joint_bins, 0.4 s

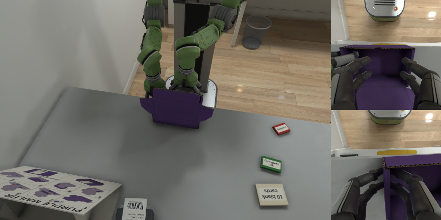R joints -10 -1 41 61 145 117 61, 531 -100 836, 7 9 -99, -1 100 9, 4, tips 19 -11 144, 18 9 143, -18 9 144, -18 -10 144. L joints -21 5 49 52 51 -136 -18, 526 23 908, 0 0 -100, 0 100 0, 71, tips 18 43 146, 18 -43 147, -18 -43 146, -18 43 147. Torso joints 756. Base. Camera 1116 88 1643, -55 -15 -82, -21 98 -3

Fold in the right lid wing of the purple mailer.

127 130 127 126 128 127 130 0 128 128 128 128 128 128 128 128 128 128 128 128 130 129 127 128 128 129 126 143 128 128 128 128 128 128 128 128 128 128 128 128 128 154 168 111
